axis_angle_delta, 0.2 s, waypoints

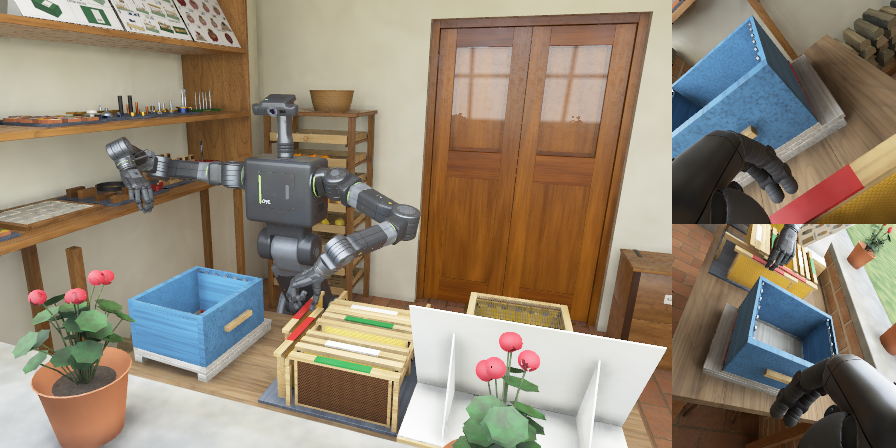R 358 -362 371, 0 0 -100, 34 94 0, 28, tips 15 25 124, 23 67 126, 7 68 125, -10 40 66, -21 39 59. L 427 292 157, 0 -5 -100, -7 100 -5, 28, tips 15 -25 125, 24 -68 125, 6 -68 125, -10 -41 66, -22 -39 59. Base. Camera 1606 874 785, -89 -37 -27, -38 92 1

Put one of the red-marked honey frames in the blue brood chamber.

right position: 0.0 0.0 0.0; gripper: 2.7; thumb: 0.0 0.0 0.0; index: 0.0 0.0 0.0; middle: 0.0 0.0 0.0; ring: 0.0 0.0 0.0; little: -0.1 0.0 -0.1
left position: 0.1 0.0 -0.5; rotation: 0.92 -0.40 -0.03 0.7; gripper: 2.8; thumb: 0.0 0.0 0.0; index: 0.0 0.0 0.0; middle: 0.0 0.0 0.0; ring: 0.0 0.0 0.0; little: 0.0 0.0 -0.1
base: 0.0 0.0 0.0
